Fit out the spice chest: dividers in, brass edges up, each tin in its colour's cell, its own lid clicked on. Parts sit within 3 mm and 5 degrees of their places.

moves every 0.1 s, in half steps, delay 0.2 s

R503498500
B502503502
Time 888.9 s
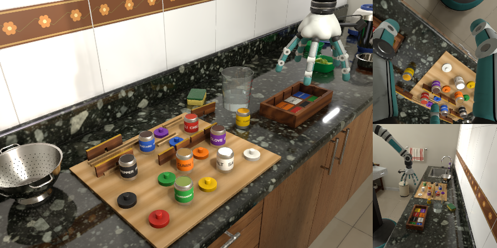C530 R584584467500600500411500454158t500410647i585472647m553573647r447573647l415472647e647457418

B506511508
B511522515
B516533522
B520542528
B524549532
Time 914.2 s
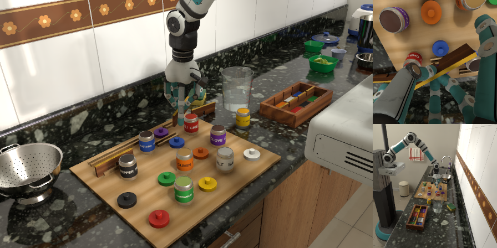C530 R501613479495600505404494528004t500491646i590471644m506509646r494509646l411471645e555477427

R621486545500470496500
R620486548501468497500
R619488550501468497500
R617488554500468496500
R616490557500468496500
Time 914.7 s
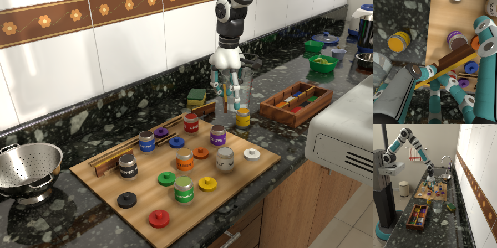C530 R531610490496600504400496501004t500491646i589471645m506509646r494509646l411471645e569471431

R615492562501468497500
R613494563501470497500
R612496566500470496500
R608500568500470496500
R606502572499472498500
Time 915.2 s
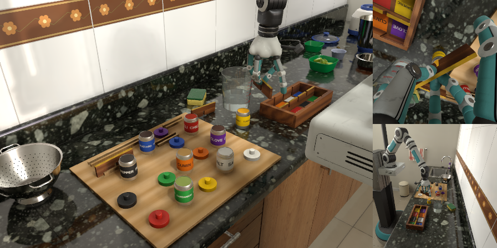C530 R565608509498600502405499469004t500491646i589471645m506509646r494509646l411471645e586472440

R603506575499472498500
R602510576501472497500
R598514578501474497500
R595520580501476497500m488480484
R588532581501478497500
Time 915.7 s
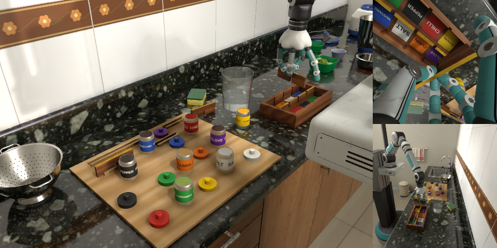C530 R594610531499600500417499445004t500491646i589471645m506509646r494509646l411471645e599482452

R576544575501482497500
R555552559502486499500
R535552538502488499500
R516540516502492499500
R505526504502496499500
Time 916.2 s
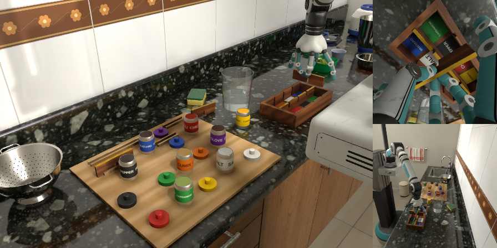C530 R612623549500600499427499432004t500491646i589471645m506509646r494509646l411471645e607503464

R499510498
hold
hold
R499498498
hold
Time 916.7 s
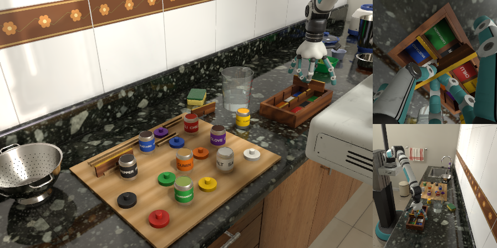C530 R613627550500600500428500430004t500491646i589471645m506509646r494509646l411471645e608506465

hold
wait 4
R499500498497500499500
R499504498495500498500
R497510499493500499500
R497512499495500498500
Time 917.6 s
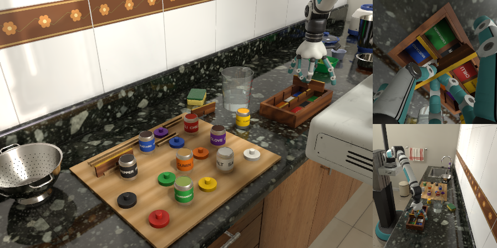C530 R613627550500600498428499430004t500491646i589471645m506509646r494509646l411471645e607508466

R497508499496498497500
R499504498496498497500
R498500497499498498500
R495500496501496502500
R498500497504498503500
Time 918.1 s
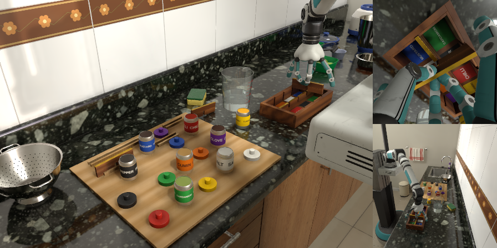C530 R612630550502600494429497430004t500491646i589471645m506509646r494509646l411471645e607513468

R501502497505502504500
R501500497506502506500
R503500496506500506500
R504500500504498503500
R503500501503496501500
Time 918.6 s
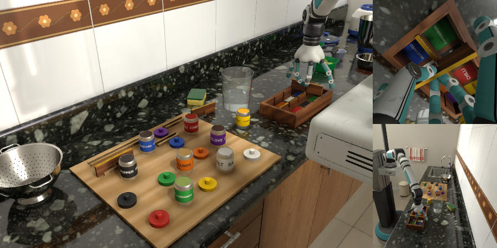C530 R612631550499600497429497429004t500491646i589471645m506509646r494509646l411471645e607511467

R501500497504498503500
R500502496504502503500
R500508496
R500512496501502502500
R500514496
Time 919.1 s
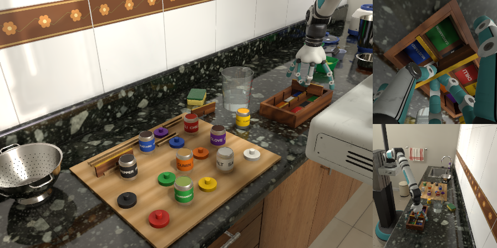C530 R612631550497600500430498429004t500491646i589471645m506509646r494509646l411471645e608510467

R502514495
Rm488479483r513478482
hold
hold
Rt500513492m494489492r507488492
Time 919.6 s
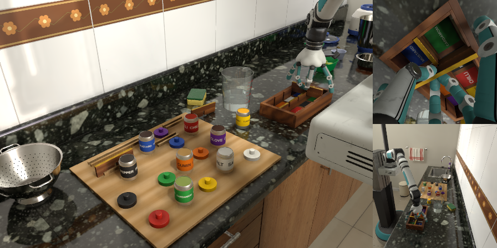C530 R612634550496600500429497429004t500491646i589471645m506509646r494509646l411471645e609512467

R499500498t500501500m499500500r501500500
Rt500499500m500501500r500501500
R501500497
Rt500500499m500500499r500500499
Rt500499499i502500499m501500499r499500499l498500499
R500494496t500494499i503499499m503503499r497503499l497499499
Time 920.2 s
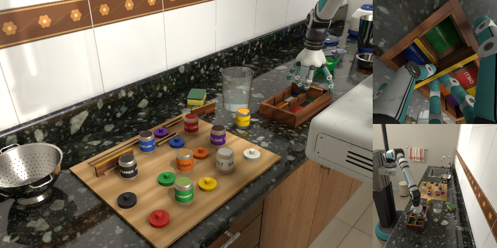C530 R612634550496600500429497429009t500489646i589471645m507511646r493511647l411471645e609512467

R500490496t500492500i513496493m505505500r496505500l488496493
R498486497i516495490l487495492
R497486495t500497501i515495490m502502501r498502501l487496492
R496488493i511496491l488496491
R497490490497500499500i507497494l491497492
R497488490i505498496
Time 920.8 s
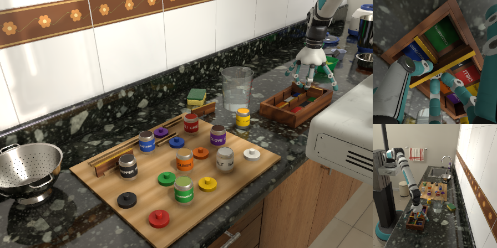C530 R612632550496600500429497429022t500481646i605466636m511516646r489515646l397467637e609510467

R497490490l498499498
R497490490498502501500l495498496
R496492489
R496494489l496499496
R495496487497500499500
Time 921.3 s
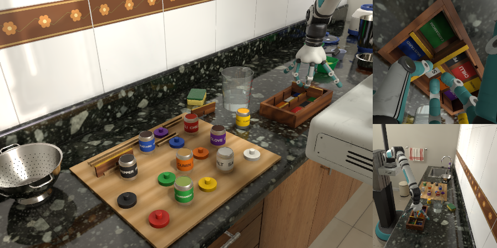C530 R611630547496600498429496430022t500481647i613463629m511515646r489515647l390464632e608507466

R494498490l499500499
R497504495
R501508497
R503508496
R500510496
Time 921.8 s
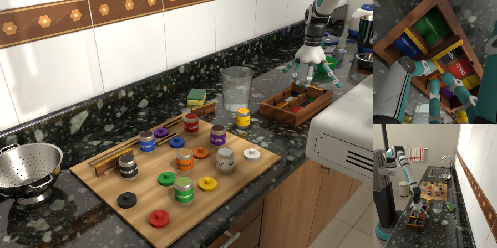C530 R610630546496600497429495430021t500482646i613463629m511515646r489515647l388464629e608507466

R500512496
R501514497t500497502
R500516496t500496502
R500514496t500496503
R501510497t500496502
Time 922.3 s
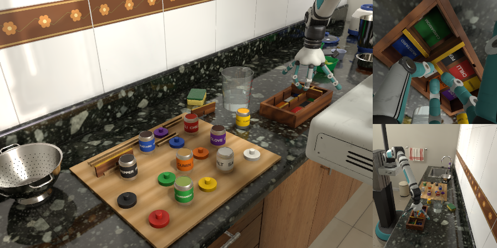C530 R610632546496600497429495430020t500484645i613463629m511515646r489515647l388464629e608508466

R501510497t500496502
R501512497
R501512497t500496502
R501512497
hold
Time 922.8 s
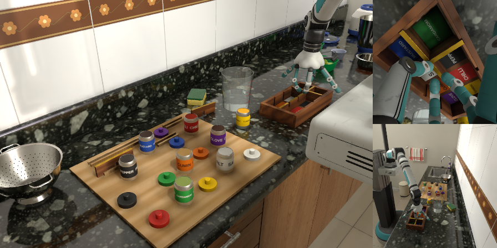C530 R610635546496600497429495430021t500482646i613463629m511515646r489515647l388464629e608510467

R500502496t500495502
R500498496t500494502
R500494496t500494502
R503492496t500495502
R503492496t500498501
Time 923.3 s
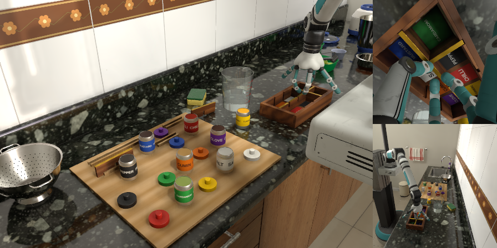C530 R610636546496600497429495430021t500482646i613463629m511515646r489515647l388464629e607511467

Rt500503499
Rt500504499
Rt500504499
Rt500502499
hold
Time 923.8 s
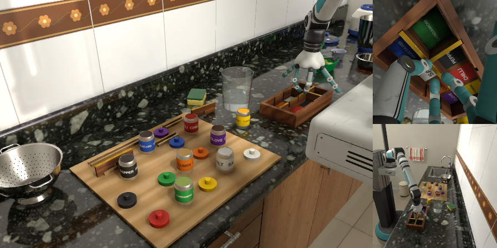C530 R610635545496600497429495430022t500480647i613463629m511515646r489515647l388464629e608510467

R497498495
hold
R498498497
R498498497
hold
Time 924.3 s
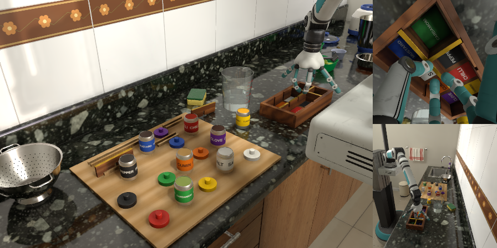C530 R610635545496600497429495430021t500482646i613463629m511515646r489515647l388464629e607510467

hold
R499492494500502500500
R496486489
R484480475500506500500
R470478457500508500500
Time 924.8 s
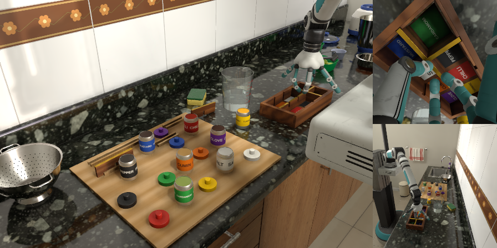C530 R609634544496600497428495431021t500482646i613463629m511515646r489515647l388464629e607508466

R453478437500512500500
R438480420499516498500
R426482411499520498500
R416484407499524498500
R411488405500526500500
